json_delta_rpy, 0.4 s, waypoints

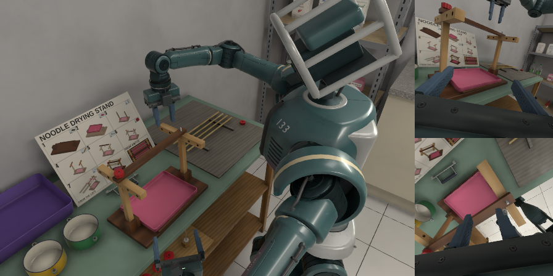R 492 -177 321, -3 4 -100, -77 -64 0, 44. L 388 146 123, 38 -92 12, -92 -39 -3, 110. Base. Camera 194 700 932, 13 -79 -60, -99 -16 -1

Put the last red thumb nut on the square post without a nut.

{"right": {"position": {"x": -59.1, "y": -127.5, "z": -38.3}, "rotation": {"roll": 0.9, "pitch": 0.5, "yaw": 12.7}}, "left": {"position": {"x": -0.1, "y": -0.1, "z": -0.3}, "rotation": {"roll": 0.1, "pitch": 0.1, "yaw": 0.0}}, "base": {"forward": -0.1, "left": 0.0, "turn_left": 0.0}}
